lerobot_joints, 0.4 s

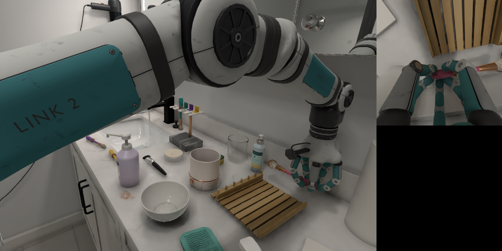R joints 12 62 49 -1 65 -21, 788 -156 70, 8 -3 -100, 98 17 7, 16, tips 0 -21 146, 22 -10 145, 7 15 144, -5 9 146, -20 -5 144. Torso joints 700. Base. Camera 185 -232 415, 69 64 -34, 68 -73 2
{"j1.pos": 11.9, "j2.pos": 62.0, "j3.pos": 48.6, "j4.pos": -0.8, "j5.pos": 64.6, "j6.pos": -21.0, "grip.pos": 10, "thumb_x.pos": 0.0, "thumb_y.pos": -20.7, "thumb_z.pos": 145.7, "index_x.pos": 22.4, "index_y.pos": -9.5, "index_z.pos": 145.4, "middle_x.pos": 7.4, "middle_y.pos": 14.5, "middle_z.pos": 143.9, "ring_x.pos": -5.3, "ring_y.pos": 9.0, "ring_z.pos": 146.0, "little_x.pos": -19.5, "little_y.pos": -5.2, "little_z.pos": 144.5, "t1.pos": 700.1, "forward.pos": 0.0, "left.pos": 0.0, "turn_left.pos": 0.0}

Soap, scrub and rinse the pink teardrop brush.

{"j1.pos": 10.5, "j2.pos": 43.2, "j3.pos": 78.8, "j4.pos": -5.7, "j5.pos": 46.0, "j6.pos": -8.1, "grip.pos": 0, "thumb_x.pos": 0.0, "thumb_y.pos": -11.6, "thumb_z.pos": 140.9, "index_x.pos": 12.5, "index_y.pos": 1.8, "index_z.pos": 139.5, "middle_x.pos": 10.3, "middle_y.pos": 5.6, "middle_z.pos": 141.1, "ring_x.pos": -1.5, "ring_y.pos": -7.0, "ring_z.pos": 137.1, "little_x.pos": -8.6, "little_y.pos": -5.4, "little_z.pos": 139.6, "t1.pos": 700.1, "forward.pos": 0.0, "left.pos": 0.1, "turn_left.pos": 0.0}
